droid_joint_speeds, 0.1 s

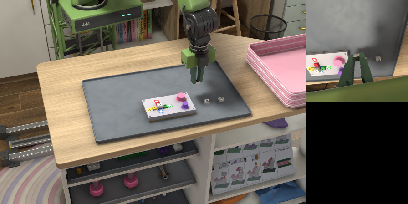R joints -9 41 103 1 35 10, 843 124 66, 0 1 -100, 3 100 1, 16. Torso joints 588. Base. Camera 1921 -579 1004, -70 34 -63, 44 90 0

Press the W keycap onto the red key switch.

[0.28, -0.02, 0.03, 0.03, -0.02, -0.12, 1.00, 0.000, 0.000, 0.000, 0.00]
